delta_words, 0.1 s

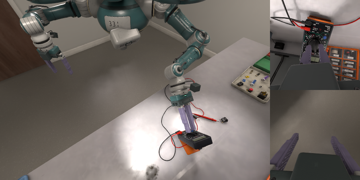R -394 424 483, 0 100 0, -99 0 17, 80. L 193 479 190, 24 58 -78, 86 25 45, 17. Camera 562, -4 78 63, 100 5 0

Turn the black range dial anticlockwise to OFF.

R right 0 L right 1 down 4 near 6 tipaway 0
